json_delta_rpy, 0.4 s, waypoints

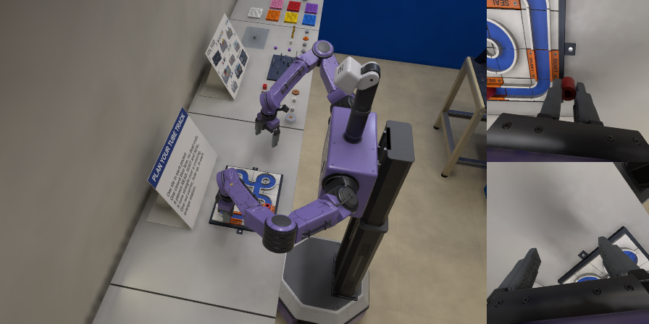R 377 -209 122, 0 1 -100, -81 59 1, 94. L 451 219 87, 0 1 -100, 14 99 1, 23. Base. Camera 237 1170 1425, 12 -68 -73, -98 -20 3

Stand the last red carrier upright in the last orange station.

{"right": {"position": {"x": 11.4, "y": -58.2, "z": -14.8}, "rotation": {"roll": -0.4, "pitch": 0.1, "yaw": -8.1}}, "left": {"position": {"x": -17.7, "y": -47.7, "z": -14.7}, "rotation": {"roll": -0.6, "pitch": 0.3, "yaw": 8.2}, "grip": 0.00}}
